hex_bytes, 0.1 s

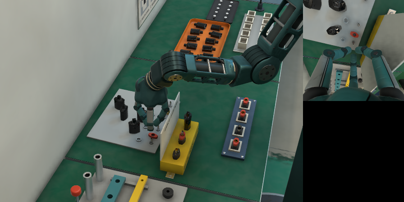R -3 892 1035, 0 100 0, 83 0 -56, 12, tips 0 -15 152, 12 7 152, -12 7 153. Base. Camera 979, 0 62 79, 100 0 0

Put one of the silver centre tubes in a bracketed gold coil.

8007FD811800800800E9F800800800800800800800800800800800800
